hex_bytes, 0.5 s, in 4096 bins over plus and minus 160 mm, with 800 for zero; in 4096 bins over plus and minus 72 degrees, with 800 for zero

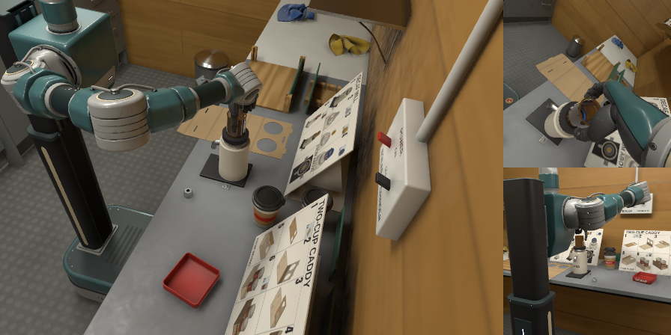R 9 680 847, -2 100 0, 7 1 100, 66, tips 15 6 124, 24 87 125, 7 88 126, -10 40 66, -21 39 59. Base. Camera 912, 6 72 69, 100 -8 0

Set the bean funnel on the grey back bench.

7FE8088027FF7F882B74B80187080080078F8007FF78F7F4800800800800800800800800800
